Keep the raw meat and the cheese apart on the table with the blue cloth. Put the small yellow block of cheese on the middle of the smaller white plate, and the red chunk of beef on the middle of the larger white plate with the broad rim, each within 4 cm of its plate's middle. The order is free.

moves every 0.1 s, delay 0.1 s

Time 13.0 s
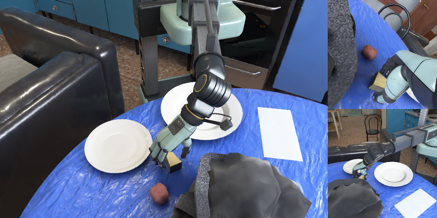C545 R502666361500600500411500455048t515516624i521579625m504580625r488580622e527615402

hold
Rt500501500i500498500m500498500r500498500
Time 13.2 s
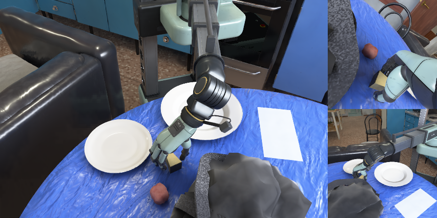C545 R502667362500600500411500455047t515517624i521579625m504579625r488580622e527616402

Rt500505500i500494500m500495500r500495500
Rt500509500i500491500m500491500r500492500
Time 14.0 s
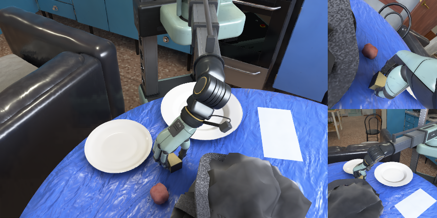C545 R502667362500600500411500455026t515525625i521568627m504566626r488563622e527616402

Rt501518495i499486496m500493498r500494500
R500499500t501520494i499486496
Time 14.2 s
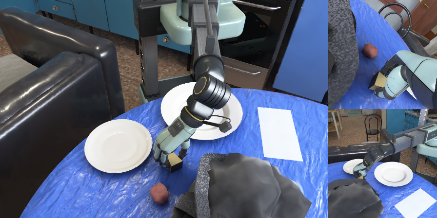C545 R502667362500600500411500455025t515525625i521566626m504564625r487561622e526616402

R501495500
R501489500t501519495
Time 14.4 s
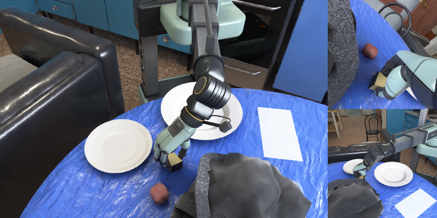C545 R502667362500600500411500455023t515526624i521565626m504563626r487560623e526616402

R500479500
R500472500
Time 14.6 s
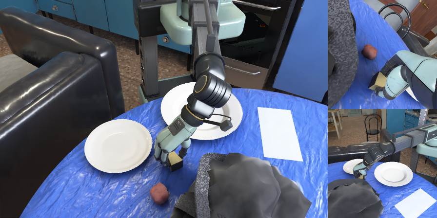C545 R503665362500600500411500455022t516527624i521565626m504563626r487559623e527615402

R500470500t501519495
R500474500m500494498
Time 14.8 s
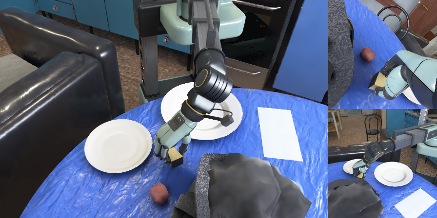C545 R502660362500600500411500455022t516527624i521565626m504563626r487559623e527612402

R500482500
hold
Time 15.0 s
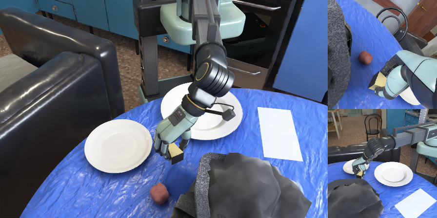C545 R503656362500600500411500455022t516527624i521565626m504563626r487559623e527608402

hold
hold
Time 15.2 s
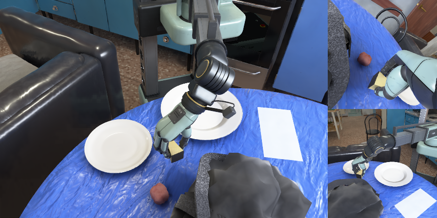C545 R502655362500600500411500455022t516527624i521565626m503563626r487559623e527606402

R500499499t501519495
hold
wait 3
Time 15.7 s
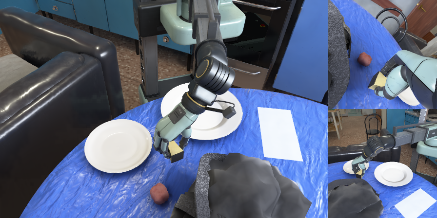C545 R502655362500600500411500455021t516527625i521565626m503563626r487559623e527606402

hold
R490495503500498500500
R479492507500496500500
R462492514500493500500
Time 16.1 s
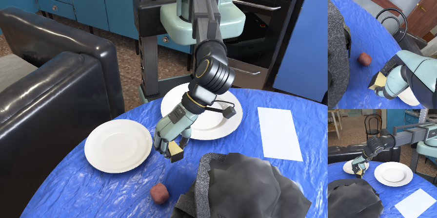C545 R502655362500600500411500454021t516527625i521565626m503563626r487559623e526606402

R450496518500489500500r500498499
R440501522500487500500
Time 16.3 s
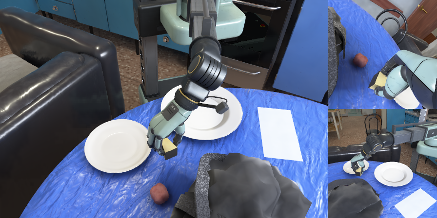C545 R497653363500600500413500451021t516527625i521565626m503563626r487559622e521604405

R437506523499485500500
R439514523499486500500
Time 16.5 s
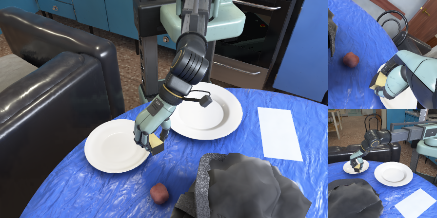C545 R487653367500600500416500445021t516527625i521565626m503563626r487559622e512604410

R443520521499488501500
R456524516
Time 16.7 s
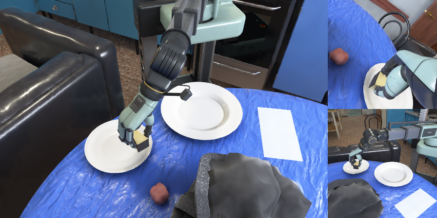C545 R477655371501600500422500438021t516527625i521565626m503563626r487558622e502606415

R469524511500496501500
R484521506500499500500
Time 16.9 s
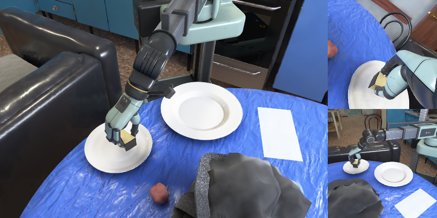C545 R468659374500600500425500434021t516527625i521565626m503563626r487558622e494609419

R492517503
R497511501
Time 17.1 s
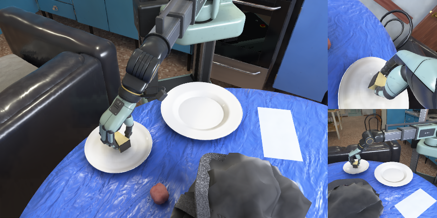C545 R464663376500600500426500433021t516527625i521565626m503563626r487558622e491613421

R499506500m501495498
Rt500513497i500492498m501498499r500502500
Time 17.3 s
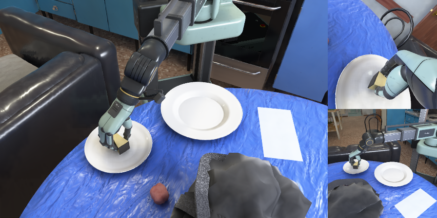C545 R464665376500600500426500433021t516527625i521565626m503563626r487558622e490615421

Rt499502499i500501499m501505499r500510500
Rt499494500i500507500m500510500r501513499
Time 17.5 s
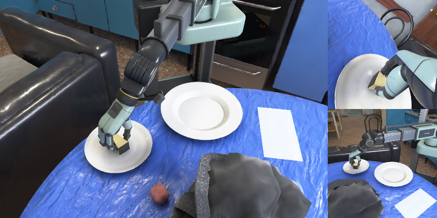C545 R463666376500600499426500433021t516527625i521565626m504563626r487559622e490615421

Rt499493500i500508499m500510500r500512499
Rt499493500i500507499r500507500
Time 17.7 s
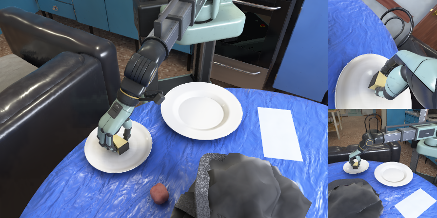C545 R463666376500600500426500433026t515526624i521568626m504567625r487567622e490615421

Rt500497500i500503500m500502500
hold
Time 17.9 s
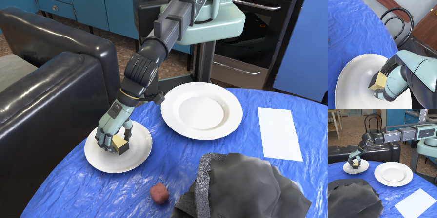C545 R463666376500600500426500433037t515521624i521573625m504573625r487573621e490615421

Ri500499500
Ri500499500
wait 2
R501491499t500497500i500504500m500503500r500504500
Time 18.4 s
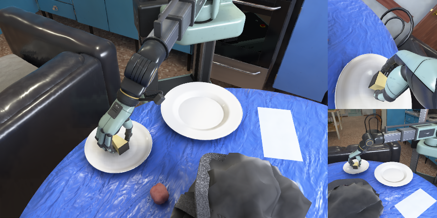C545 R463666376500600500426500433038t515520624i521573625m504573625r487573622e490615421

R503481497t500493500i500507500m500507500r500507500
R510467489500497500500t500490500i500510500m500510500r500510500
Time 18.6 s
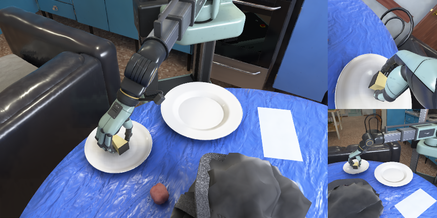C545 R463665376500600500426500433039t515520624i521574625m504574625r487574622e490615421

R517459480500494500500t500489500i500511500m500511500r500511500
R526460468500489500500t500489500i500511500m500511500r500511500
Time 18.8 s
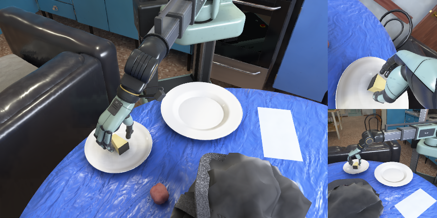C545 R464661375500600499426500432050t515514624i521580625m504580626r487580622e490611420

R532466460501484500500i500507500
R537477454501480500500
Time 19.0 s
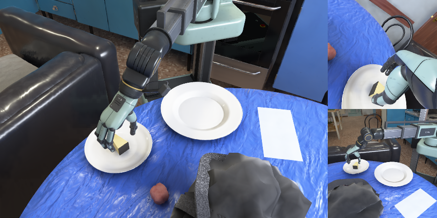C545 R468654370500600499430500429064t515508624i521587626m504587626r487587622e492605417

R538487453500478500500
R539495452500478500500
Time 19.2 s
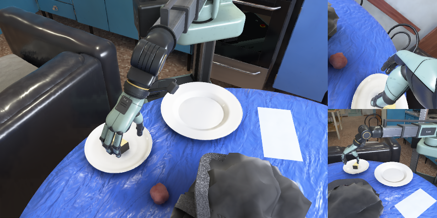C545 R474649363500600500438500422071t515504624i521590626m504590626r487591622e495601410

R539502452500478500500
R539510453500480500500
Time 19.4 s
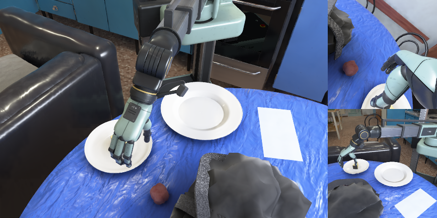C545 R480648355500600500449500414072t515504624i521590626m504591625r487591622e498600404

R536516456499483500500
R527518467499489500500
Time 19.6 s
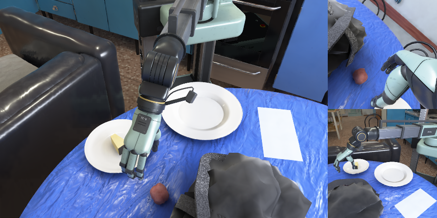C545 R487649347499600501460500408072t515504624i521590626m504591625r487591622e500600397

R517517479
R507512491500498499500
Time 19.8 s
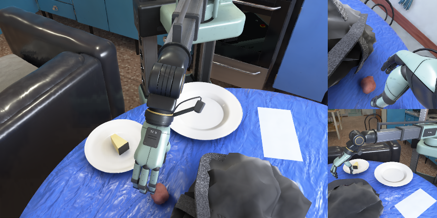C545 R492652340499600500467500405072t515504624i521590626m504591625r487591622e503603392

hold
hold
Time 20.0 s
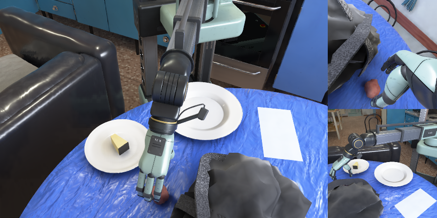C545 R494654338499600500469500405072t515504624i521590626m504591625r487591622e504605390

hold
hold
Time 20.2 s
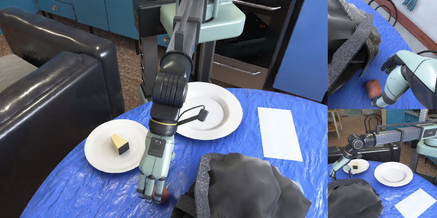C545 R494655338500600500469500405072t515504624i521590626m504591625r487591622e504606389

R500508500
R500517500
R500526500
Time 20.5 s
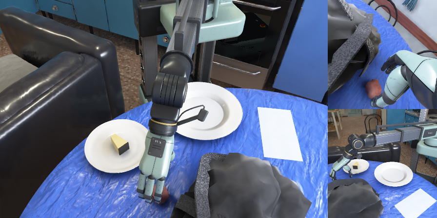C545 R494655338500600500469500405072t515504624i521590626m504591625r487591622e504606389

R500529500t500502500i500499500m500498500r500499500
R500525500t500503500m500499500r500498500
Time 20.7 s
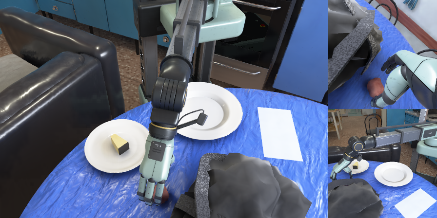C545 R494660338500600500469500405072t515504624i521590626m504591625r487591622e504610389

R500520500t500509500i500496500m500498500
R500511500t500501500i499500500m500500499
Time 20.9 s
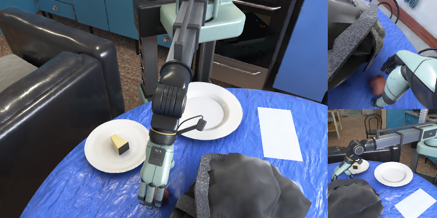C545 R494664338500600500469500405069t515505624i521590626m504589626r487590622e504614390

Ri500499500m500499500
hold
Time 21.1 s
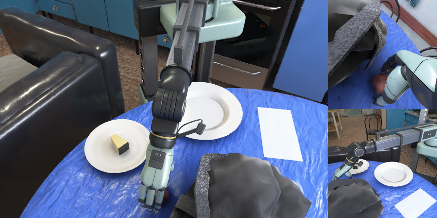C545 R494667338500600500469500405064t515509624i521588626m504589625r487589622e504616390

Rt500501500i500499500m500498500r500499500
Rt500506500i500496500m500495500r500495500
